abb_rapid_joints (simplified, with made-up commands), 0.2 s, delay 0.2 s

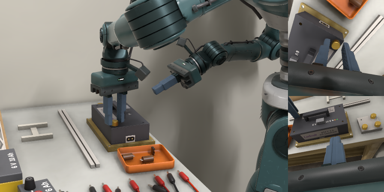R joints 7 30 -60 118 -9 -37 33, 362 27 99, 63 62 -46, 70 -71 1, 0. L joints 56 56 -82 110 -115 77 27, 392 249 79, 1 -1 -100, 47 88 0, 26. Torso joints 509. Base. Camera -40 1138 451, 35 -89 -30, -93 -38 3
T_ROB_R: MoveAbsJ [6.9,30.1,-60.0,118.2,-8.9,-37.4,33.1], v10, fine, tool0;
T_ROB_R: g_MoveTo 0.0;
T_ROB_L: MoveAbsJ [55.7,56.4,-81.6,109.7,-114.9,76.9,26.6], v10, fine, tool0;
T_ROB_L: g_MoveTo 26.0;
Set_torso [508.9];
Set_base [0.0,0.0,0.0];

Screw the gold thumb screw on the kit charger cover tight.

T_ROB_R: MoveAbsJ [6.9,30.1,-60.0,118.2,-8.9,-37.4,33.0], v10, fine, tool0;
T_ROB_R: g_MoveTo 0.1;
T_ROB_L: MoveAbsJ [52.2,56.2,-77.3,109.8,-116.1,78.4,76.2], v100, fine, tool0;
